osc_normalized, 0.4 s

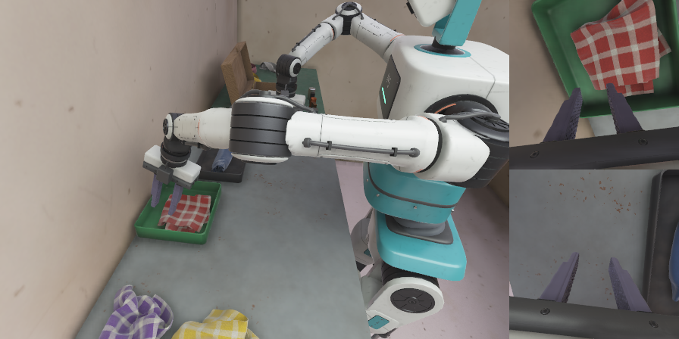R 407 -220 112, 0 0 -100, 100 -1 0, 50. L 641 191 75, 29 5 -96, -96 1 -29, 41. Base. Camera 260 681 624, 21 -78 -58, -96 -28 4

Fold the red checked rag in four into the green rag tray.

[0.000, 0.000, 0.000, 0.000, 0.000, 0.000, 0.22, 0.019, -0.013, -0.019, 0.092, 0.068, -0.368, 0.36, 0.000, 0.000, 0.000]
